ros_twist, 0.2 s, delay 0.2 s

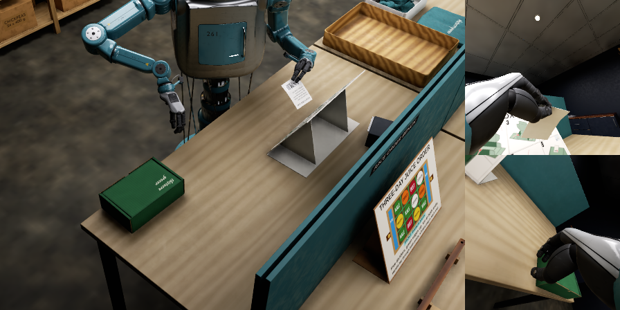R 463 -229 932, 25 -9 -96, 91 37 20, 24, tips 15 27 124, 21 66 125, 4 66 125. L 374 248 1054, 74 -62 -27, -48 -21 -85, 0, tips 16 -39 124, 22 -49 125, 5 -53 125. Base. Camera 1953 -333 2300, -69 15 -71, 17 98 4

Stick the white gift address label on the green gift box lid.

right_twist: {linear: {x: 0.000, y: 0.000, z: 0.000}, angular: {x: 0.00, y: 0.00, z: 0.00}}
right_gripper: {position: 0.024}
right_thumb: {thumb_x: 0.000, thumb_y: 0.000, thumb_z: 0.000}
right_index: {index_x: 0.000, index_y: 0.000, index_z: 0.000}
right_middle: {middle_x: 0.000, middle_y: 0.000, middle_z: 0.000}
left_twist: {linear: {x: 0.015, y: -0.027, z: -0.003}, angular: {x: 0.03, y: 0.01, z: -0.04}}
left_gripper: {position: 0.001}
left_thumb: {thumb_x: 0.000, thumb_y: 0.000, thumb_z: 0.000}
left_index: {index_x: 0.000, index_y: 0.000, index_z: 0.000}
left_middle: {middle_x: 0.000, middle_y: 0.000, middle_z: 0.000}
cmd_vel: {linear: {x: 0.000, y: 0.000}, angular: {z: 0.00}}
